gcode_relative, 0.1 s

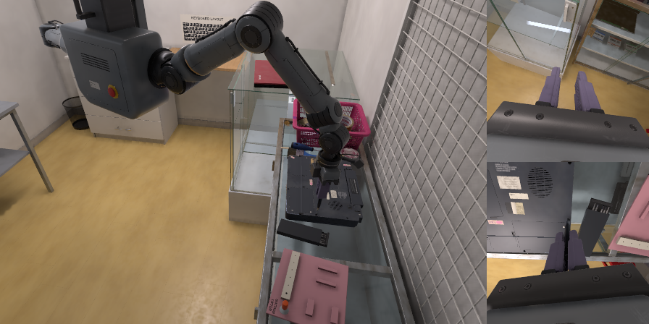R 93 -752 1087, 0 0 -100, -80 -60 1, 9. L 477 259 1164, 43 -61 -67, -82 -57 0, 26. Base. Camera -663 -917 1758, 68 42 -60, 53 -84 2

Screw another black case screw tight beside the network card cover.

T1 G91 G1 X-0.4 Y1.0 Z-0.2 A0.0 B0.0 C0.0 S0.3
